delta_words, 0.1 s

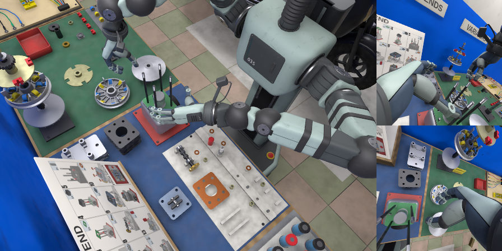R -158 621 538, 50 87 -2, -87 50 6, 45, tips 13 11 104, 20 68 105, 5 68 105, -8 34 55. L -31 613 422, -57 30 76, 80 -1 60, 81, tips 13 21 98, 18 -99 98, 3 -100 99, -11 -100 96. Base. Camera 880, 3 88 48, 100 -4 0

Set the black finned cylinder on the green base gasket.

R left 3 up 3 near 3 ccw 6 tipleft 4 close 1t500500500i500500500m500500500r500500500 L right 1 near 8 tipaway 5 tipleft 4t500500500i500500500m500500500r500500500
